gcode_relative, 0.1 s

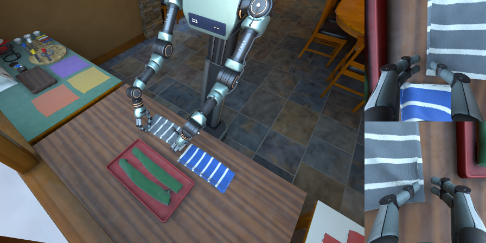R 584 -88 805, 18 43 -89, 98 0 20, 22, tips 0 -20 145, 12 19 146, -12 19 147. L 575 150 806, 14 -32 -94, -99 -1 -14, 20, tips 0 19 146, 12 -18 147, -12 -18 147. Base. Camera 976 508 1724, -49 -38 -78, -62 79 0

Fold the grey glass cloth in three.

T1 G91 G1 X-0.3 Y-0.4 Z0.3
T2 G91 G1 X0.3 Y0.0 Z0.3 A0.0 B0.0 C0.0 S20.6
